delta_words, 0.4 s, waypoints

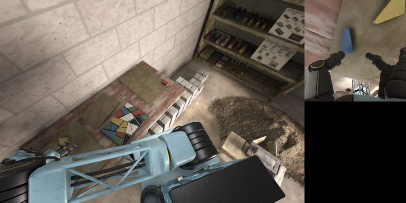R -598 922 90, 2 100 4, 34 -4 94, 62, tips 0 -43 176, 30 124 157, 0 42 178, -30 122 159. Base. Camera 1024, 0 85 52, 100 0 0

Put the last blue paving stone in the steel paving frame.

R left 29 down 12 near 19 cw 1 close 1t500500500i500500501m500500500r500504496 B500500500
